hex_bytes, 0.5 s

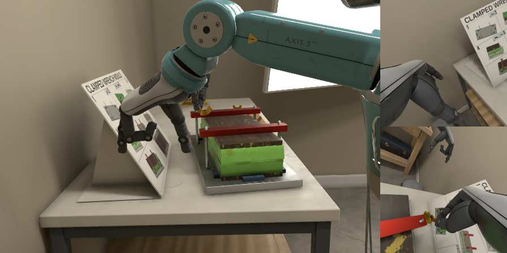R 10 149 833, 0 100 0, -66 0 -75, 0, tips 15 38 124, 17 51 125, 7 45 63. L -67 159 529, 1 94 34, 100 1 -8, 62, tips 15 5 124, 15 -99 125, 6 -43 74. Base. Camera 1136, -1 24 97, 100 5 0

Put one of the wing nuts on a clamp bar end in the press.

802809801800800800FFF8008008008008008008008008008008008008008008005BF8008008008008008008008008008AD55393B
